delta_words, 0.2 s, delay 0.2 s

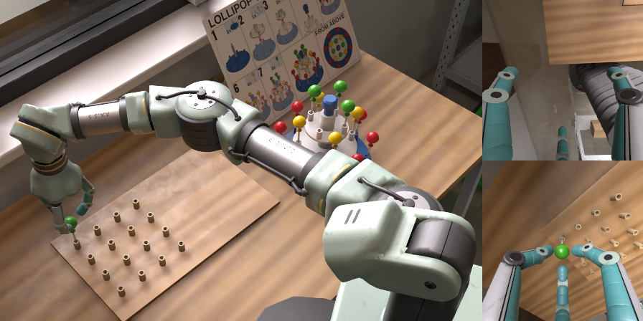R -336 1013 772, 0 100 0, 90 0 -44, 34, tips 0 -25 147, 22 13 146, -22 13 146. L -260 784 260, 0 100 0, 31 0 95, 142, tips 0 82 147, 71 -41 147, -71 -41 147. Base. Camera 1887, 0 74 67, 100 0 0

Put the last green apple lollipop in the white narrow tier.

R down 19 tipaway 0 close 7t500505500i496498500m504498500 L right 0 B500500500
